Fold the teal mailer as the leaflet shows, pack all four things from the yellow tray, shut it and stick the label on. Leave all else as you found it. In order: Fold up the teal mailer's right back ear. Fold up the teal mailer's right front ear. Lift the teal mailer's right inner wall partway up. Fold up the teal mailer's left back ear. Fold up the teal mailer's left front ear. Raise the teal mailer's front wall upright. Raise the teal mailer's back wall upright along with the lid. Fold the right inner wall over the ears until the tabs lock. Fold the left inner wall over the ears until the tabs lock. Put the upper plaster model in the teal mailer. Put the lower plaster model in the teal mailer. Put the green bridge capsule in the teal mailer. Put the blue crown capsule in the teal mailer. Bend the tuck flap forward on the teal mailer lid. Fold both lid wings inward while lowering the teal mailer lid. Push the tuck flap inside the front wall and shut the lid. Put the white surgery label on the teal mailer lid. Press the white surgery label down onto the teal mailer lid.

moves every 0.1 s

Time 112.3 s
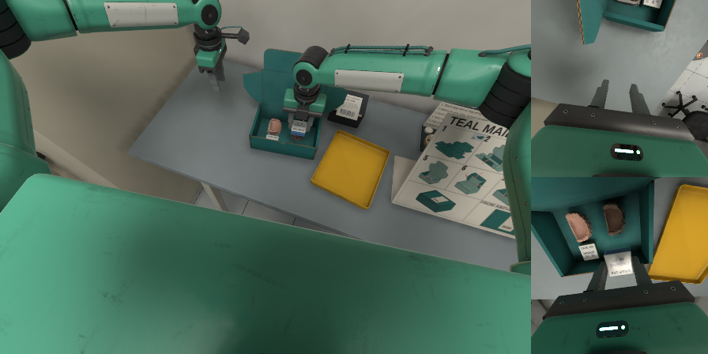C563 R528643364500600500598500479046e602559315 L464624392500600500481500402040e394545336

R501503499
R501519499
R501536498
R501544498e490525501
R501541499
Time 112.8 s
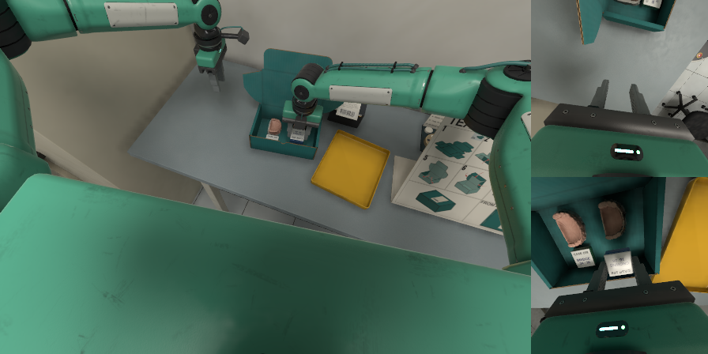C563 R528655364500600500598500479046e600566315 L464624392500600500481500402040e394545336

R501533499
R501523499
R501512498
R501504498
hold
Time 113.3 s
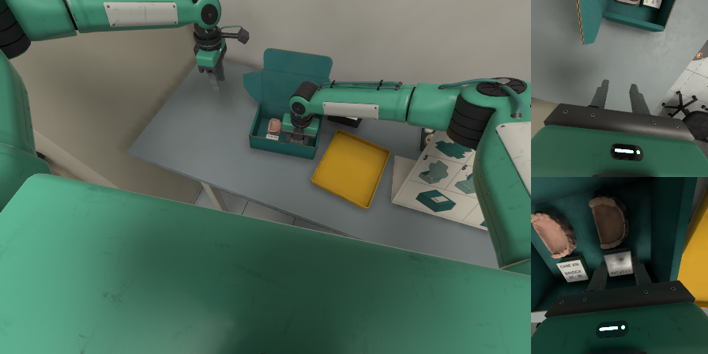C563 R528667364500600500598500479046e598573315 L464624392500600500481500402040e394545336

hold
hold
hold
R501498499
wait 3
R501498499500500500511
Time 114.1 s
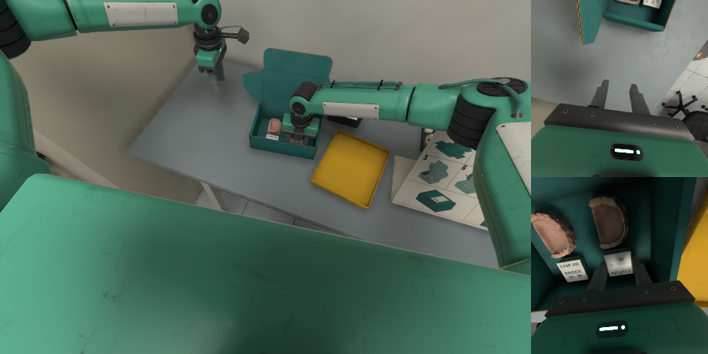C563 R528666364500600500598500479046e598573315 L464624392500600500481500402040e394545336

R501496499
R501492499
R501485498
R501466498e505481502
R502448498501497501483e512469500 L503495499
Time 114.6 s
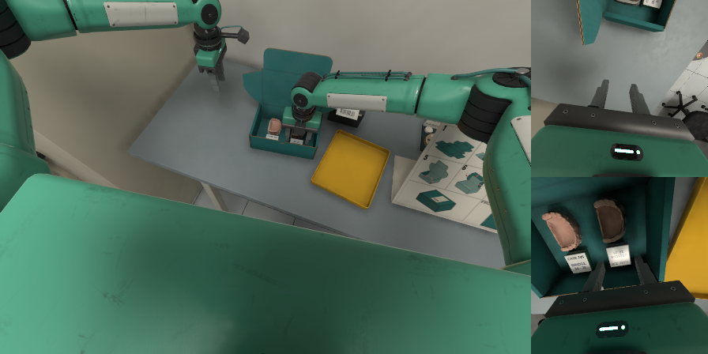C563 R528656364500600500598500480057e600568315 L464624392500600500481500402040e394545336

R508441496503490502500e520467496 L512479502500501500500
R514446494505482502500e528469490 L523461506
R521459494507475503500 L530454508500501500500
R524469497507471504500 L533454508500501499500
R525475501508470504500 L538460507499501496500e528487510
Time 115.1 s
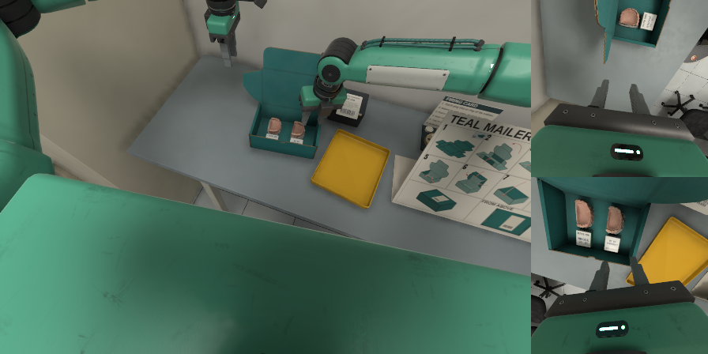C563 R537632362492599510598506521040e615553309 L477603397502600500479500402040e402538339

R525477505508469504500 L544468505498501492500e529491510
R525476508508469504500 L551479503497501488500e529500510
R526476511508469503500 L557487501496500485500e530510511
R527476514509469503500 L559493499495500483500e530516511
R528476516509469504500 L555496499495500483500e526517508
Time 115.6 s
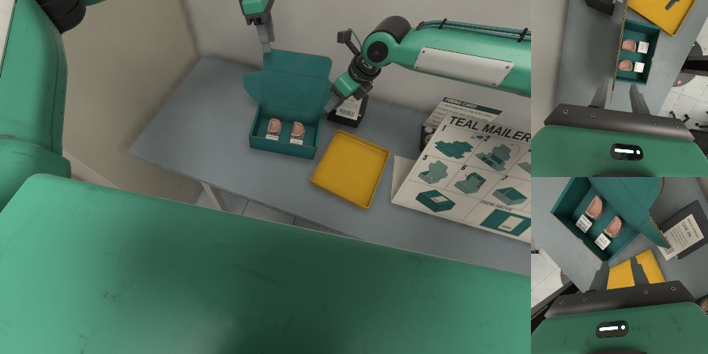C563 R549622368479596516574505567040e630550298 L503596398523597493478499402040e417539345

R529476519508469504500 L534498499497500489500
R529475522508469504500 L512498499
R528475526509469504500
R527477527509471503500 L498499499501499499500
R517486517506482502500
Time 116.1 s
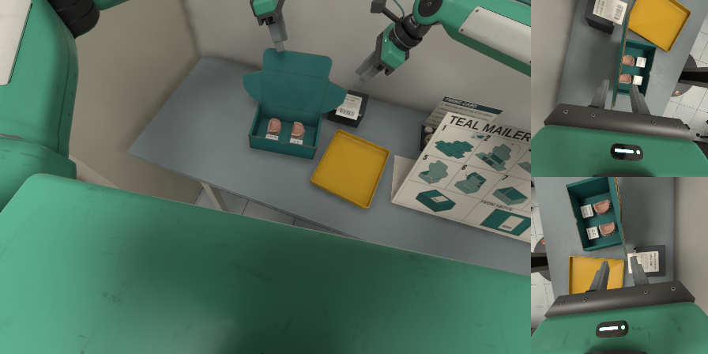C563 R566608382461591514523495597040e635553293 L512595398533594492479499402040e420542346

hold
L499499498
hold
hold
hold
hold
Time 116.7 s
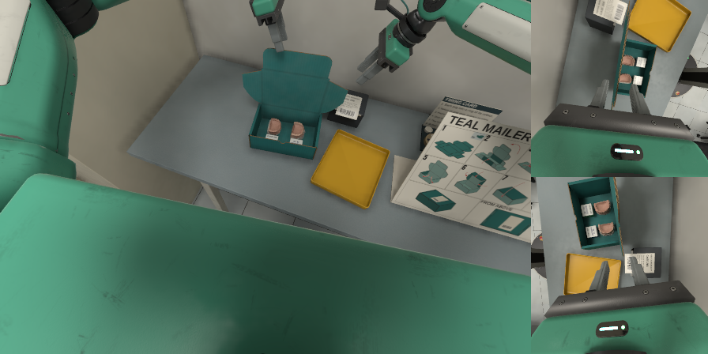C563 R566608382461591514521494598040e635554293 L512595398533594492479499402040e420542346

R498500500
L499498498
R499499499
hold
L500499499
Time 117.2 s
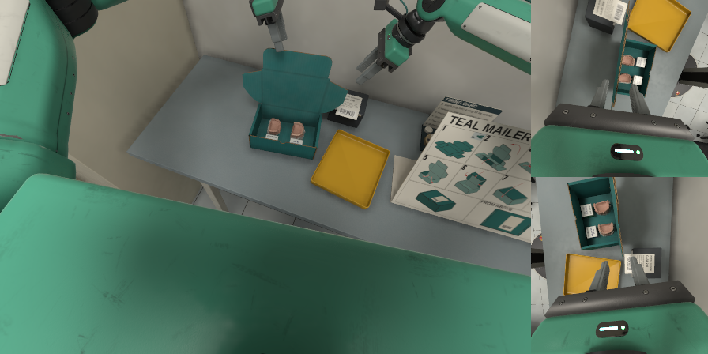C563 R566608383461591514521494598040e634554293 L512595398533594492479499402040e419542346

R496509501498500500500e492502508 L503507499
R488528506496501501500e483511516 L508520497501501500500
R484538509496501501500 L509525497502501499500
R485535506 L506518498
R489524502499501500480 L503510498500499500480
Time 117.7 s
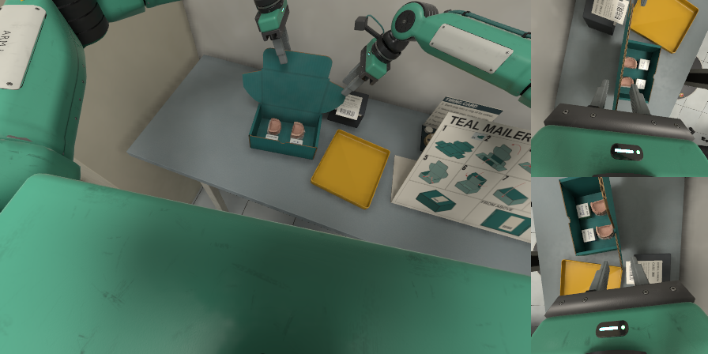C563 R560623385460591509522500598038e628559298 L515604397534594493478500402040e421546346

R494511499
R498503498501500500473 L500500498501500500462
hold
L499500499500500500500
hold
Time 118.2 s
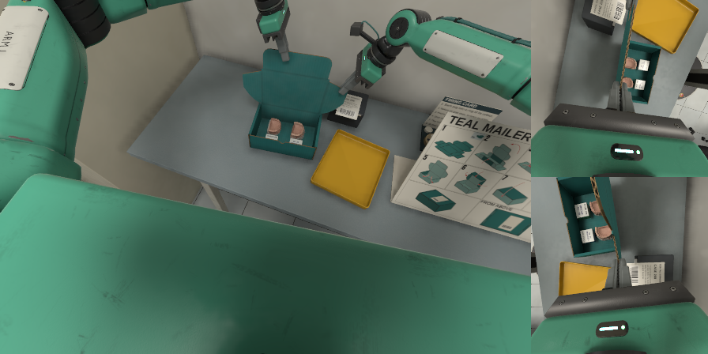C563 R559625386460591510523499597002e627561300 L516604397533594493478500402002e422546347

L498500498507499499500
L497501493519499496500
L496503489527499494500e465490490
L495504488529500494500e469491490
R499500499 L496505489529500494500
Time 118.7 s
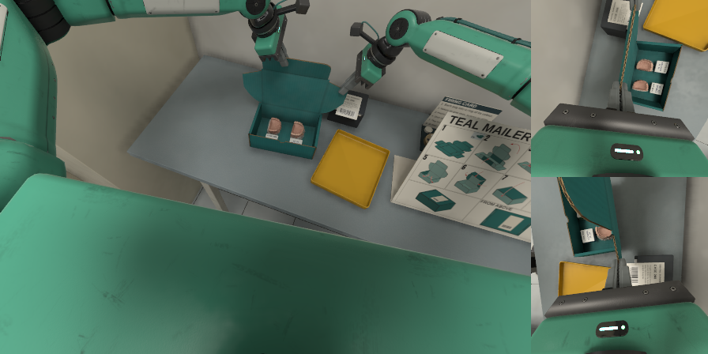C563 R559625386460591510522499597002e628562300 L515605393541587528480539410002e409543343

R500500500499500500500 L497507490529500493500
R500500499 L497508490529500493500
L497509491528500493500
L498509492527500494500
L499510494527500494500
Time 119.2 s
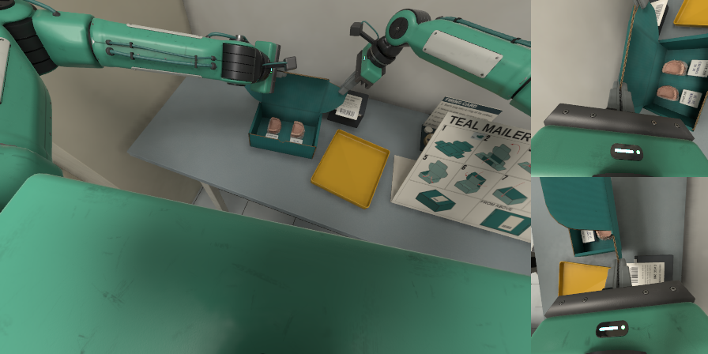C563 R559625386460591510522499597002e627561300 L514609389550555567487581443002e398555339

L499511495528500493500
L499511496529499493500
L499511497529499493500e501550489
L499511498528499494500
L500510500528498494500
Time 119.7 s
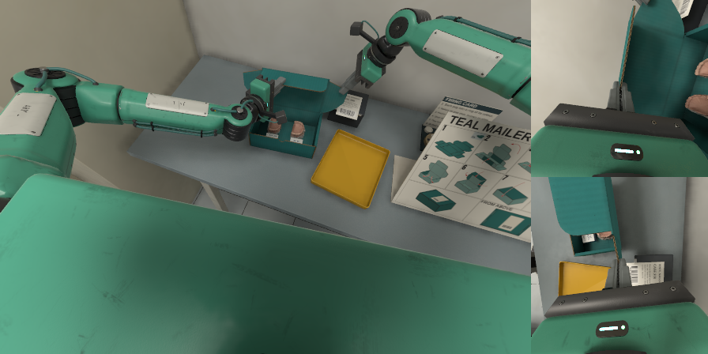C563 R559625386461591510523499597002e627561300 L513615387555506583498600494002e395582332

L500510501529498493500e514540490
L500509500525498494538e515530494
L500505499515498497500
L499502498
L497500495498499500500
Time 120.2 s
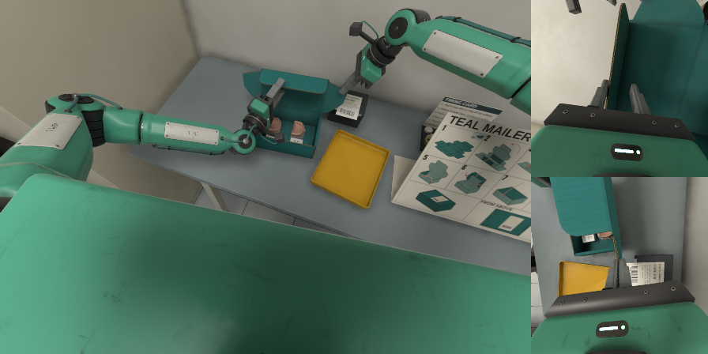C563 R559625386461591510522499597002e627561300 L513619387553478582505597523040e399595329

L494497491492499502500
L490494485485500504500
L482489482480500505500
L470483483476500506500e464460494
L464481490473500506500e461449493
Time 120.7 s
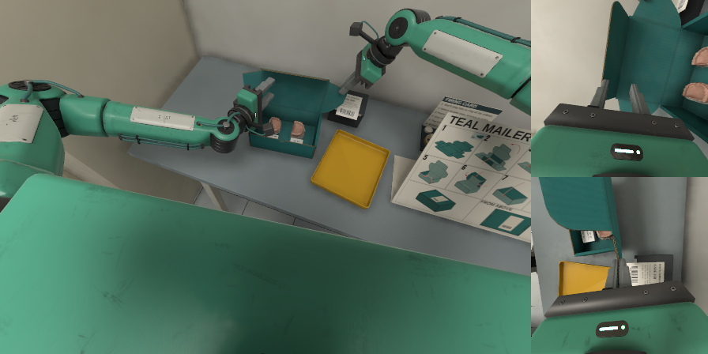C563 R559625386461591510522499597002e627561300 L503613379553511584497599489040e387584326

L466485498471501506500e466446492
L471490505470501506500e476446494
L476493511470501506500
L481497512471501506500
L483498513473501505500
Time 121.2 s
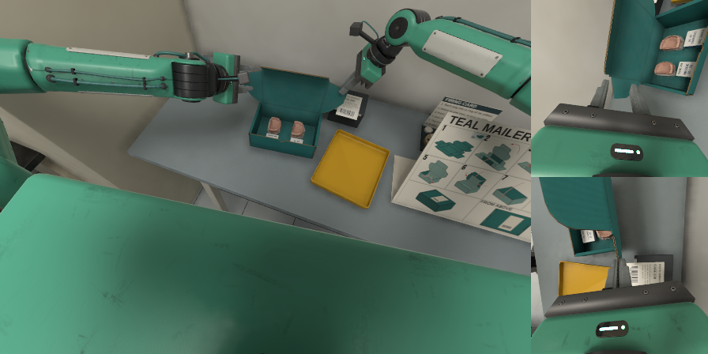C563 R559625386461591510523499597002e627561300 L489609384551557565487579441040e375556323

L484497511475501505500e506450504
L484496510477500505500
L484496511477500505500e510472505
L484496511475500505500e508495506
L484495511474500504500e510507509
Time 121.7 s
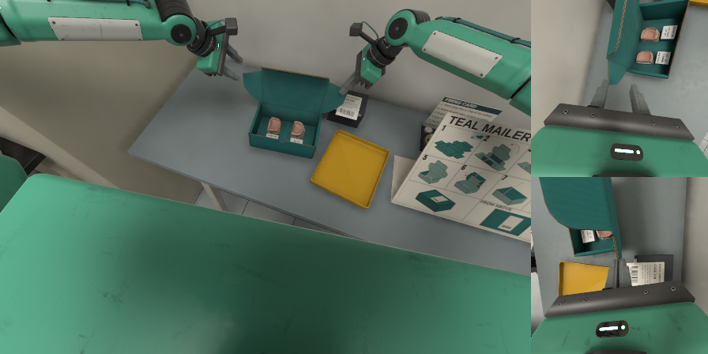C563 R559625386460591510523499597002e627561300 L481608390546580537482550415040e377540325

L484496514471501505500e519509516
L486497519468502506500
L499500526473502505500
L515506532482501503500
L516507524491500502500
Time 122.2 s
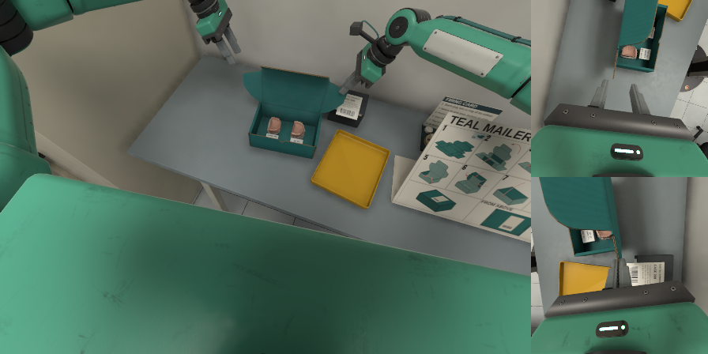C563 R559624386460591510522500597002e627561300 L479608404540591492478501403040e395544336

L508503510
hold
L499499498
hold
L501501499
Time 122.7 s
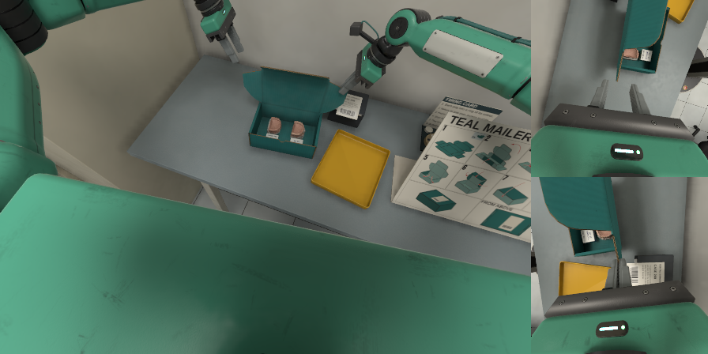C563 R559624386461591510523499597002e628561300 L480609405539592492478501402040e399545339

L505513498502500499500e504504502
L511530496504500499500
L514536495504500499500
L514532496502500500480
L509520497
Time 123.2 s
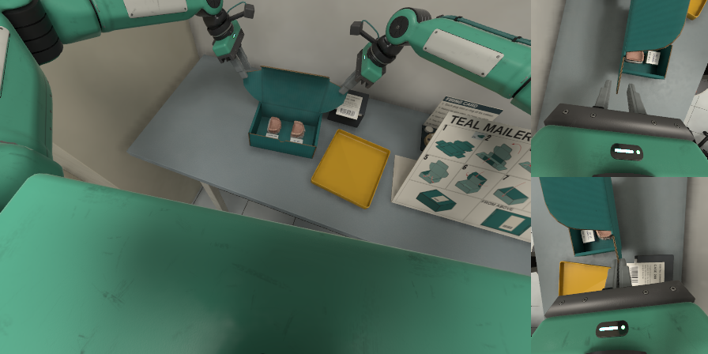C563 R559624386460591510522499597002e627561300 L485622404540591496478505403030e401550340

L505510498500500500470
hold
hold
R498500495501509500500 L501500496500491499500
R496500490502522500500e512492490 L500500492499479499500e489491495
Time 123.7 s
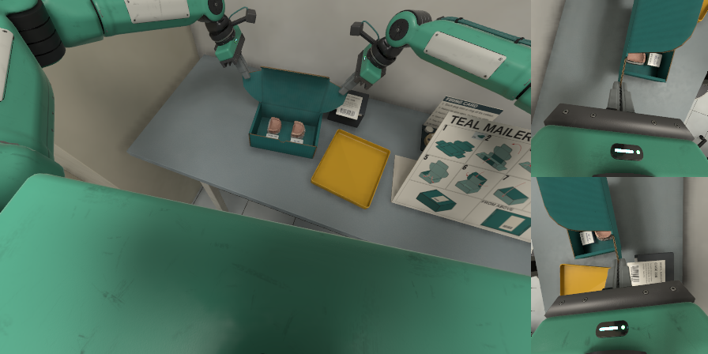C563 R559624385462591515532498595002e628561299 L486625403541591498487504401002e401552340

R494500485503529501500e514488488 L501500487500471498500e485486492
R492501485503530501500 L502500485501469498500e487484493
R491501486503531501500 L503501484501469498500
R490501488503531502500 L503501485502469498500
R489501489503531502500 L505501485502469497500
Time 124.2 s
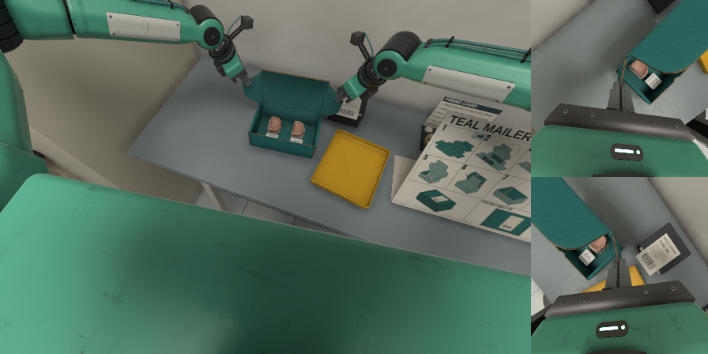C563 R555625378476589539578494562002e635555294 L487626397538589525543507410002e394542336

R488501490503530502500 L506501485501469497500
R488501492503530502500 L507501486501470497500
R487501493503530503500 L507502487501470497500
R486502493504530503500e484510514 L508503487502471496500
R486503493506530503500e480513516 L509504487503470495500
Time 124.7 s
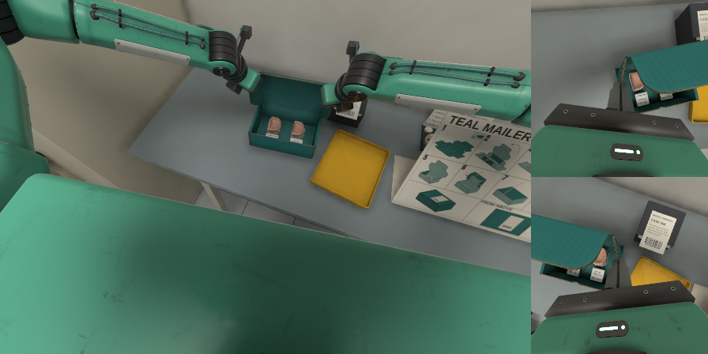C563 R549626374499585553599495510002e629558298 L491627390524585547585505447002e397540337

R486505492509528503500e480516515 L508506485506472493500
R487508490513526503500e480522513 L507509484510474492500
R488512486519520502500e482528509 L504513482515480491500
R490517483524514499500e484535505 L501518481521487490500
R493522482527507497500e484537502 L498522481525493491500
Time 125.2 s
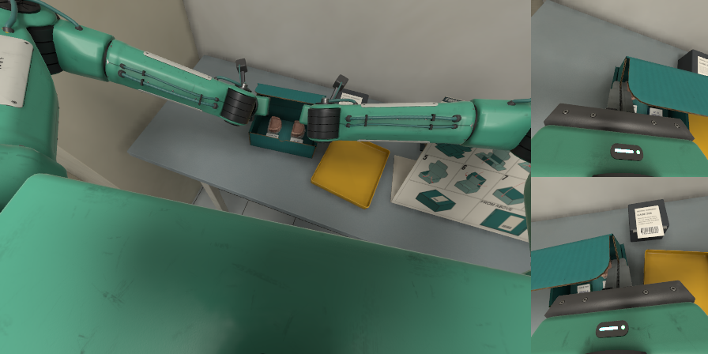C563 R543633368520563575596502472002e619570304 L493633382515563576598498482002e402555340

R495525482529503495500e483539500 L497525481528497492500
R497527484530500492500e482539499 L496527484529500493500
R498528486529498491500e479537499 L496528487529501495500
R499520490521498493500 L497520491521501497500
R499508494510499497500 L499508495509501499500
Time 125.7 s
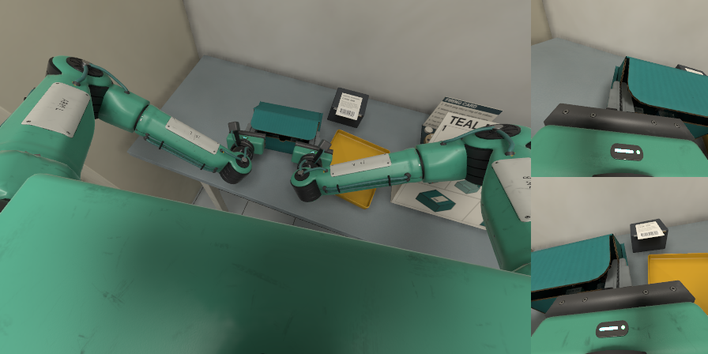C563 R541645361524521595597503475002e610589304 L492646375520521596598497480002e406581338

R500500498502499499500
L501499499
hold
R500499499501500500518
R500499498
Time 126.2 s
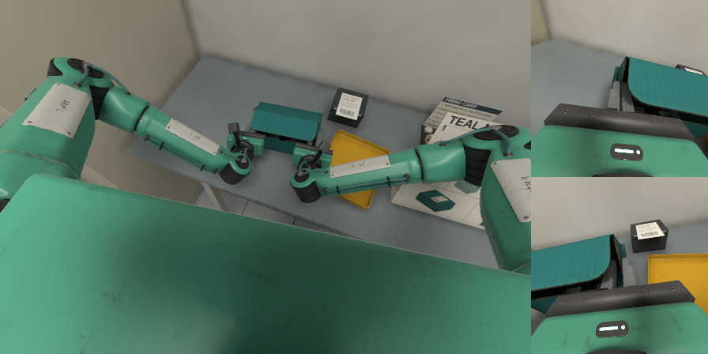C563 R541645361524521595597503475012e610589304 L492646375521521596598497480002e406581338

R499500496502500500500
R499499493502499499500
R499498490501499498500
R499494475499496494500e509505492
R499489456496492489540e521510482
